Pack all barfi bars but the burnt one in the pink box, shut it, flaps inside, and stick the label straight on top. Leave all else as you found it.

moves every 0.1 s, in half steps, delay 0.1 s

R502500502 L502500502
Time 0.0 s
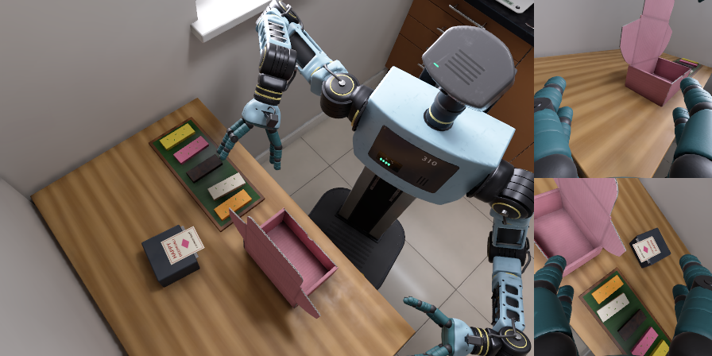C562 R498694364475573437406466498112t519434631i519566631m481566631r481434631e515686468 L594737275401507516515486598112t519566631i519434631m481434631r481566631e680757332

B498500494
B492500480
L502498502 B485500462
R505496508 B478500447
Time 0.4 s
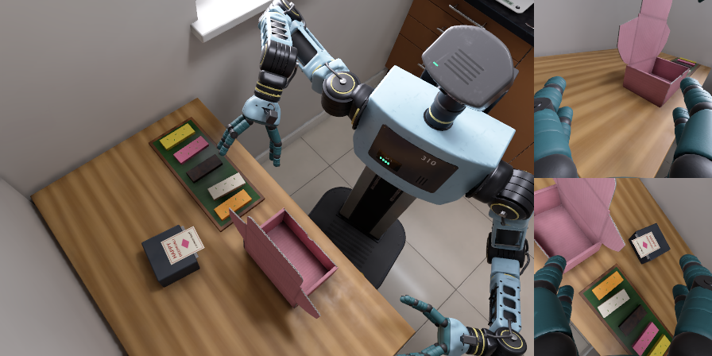C562 R498694372472574438406466502112t519434631i519566631m481566631r481434631e521686476 L589738278402507521520486597112t519566631i519434631m481434631r481566631e679757331

B475500438
B474500438
B478500445
B484500459
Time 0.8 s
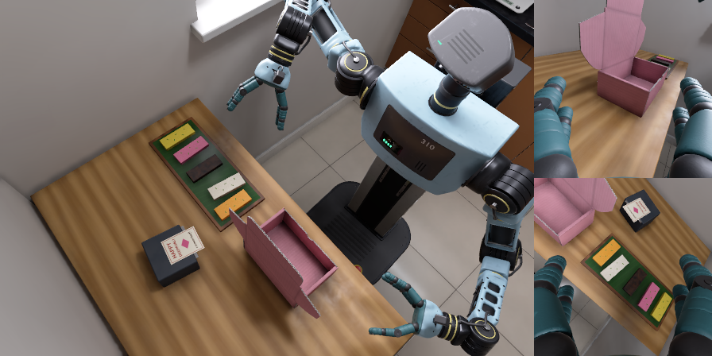C562 R504693404461573444408466520112t519434631i519566631m481566631r481434631e542686498 L576737295408507539537486592112t519566631i519434631m481434631r481566631e673757329

B492500478
hold
hold
hold
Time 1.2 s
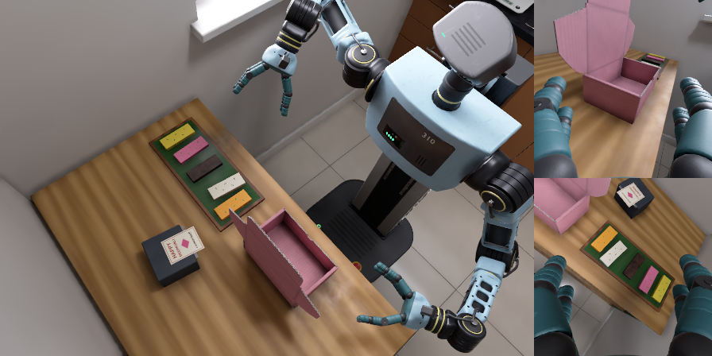C562 R504694406460573445409466522112t519434631i519566631m481566631r481434631e547686502 L574737296409507541539486591112t519566631i519434631m481434631r481566631e672757329

hold
hold
L502496502
R502490500e500490500 L502490500e500490500
